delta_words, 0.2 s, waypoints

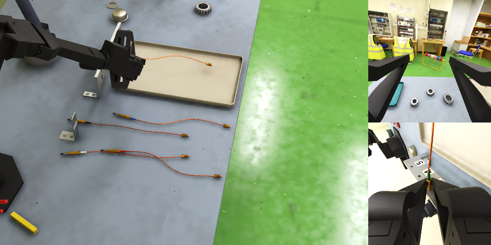R -159 1097 1261, -28 48 83, -10 85 -52, 7. L 16 899 1704, 96 0 -28, -28 -5 -96, 66. Camera 1169, 2 74 68, 100 -2 0

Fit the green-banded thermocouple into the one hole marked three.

R left 3 cw 1 tipright 1 close 7 L right 0 tipaway 0
